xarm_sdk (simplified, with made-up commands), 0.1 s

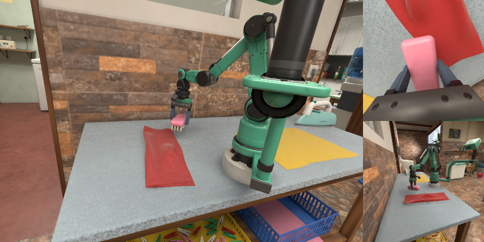R 277 -99 76, 1 0 -100, 99 16 1, 50. Camera 18 530 317, 35 -87 -34, -91 -40 9
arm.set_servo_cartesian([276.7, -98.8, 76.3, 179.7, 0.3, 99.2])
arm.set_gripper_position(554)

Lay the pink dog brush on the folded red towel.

arm.set_servo_cartesian([265.6, -46.4, 77.1, 179.6, 0.0, 109.4])
arm.set_gripper_position(444)
